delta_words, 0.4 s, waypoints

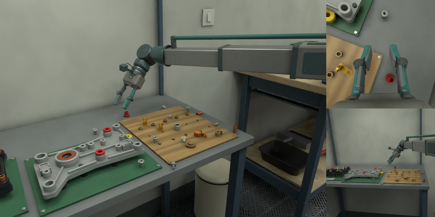R -174 379 968, -47 76 -45, -81 -17 55, 35. Base. Camera 464, -1 38 92, 100 1 0

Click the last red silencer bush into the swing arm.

R right 11 down 32 away 82 tipnear 22 cw 10 tipleft 5 B500500500
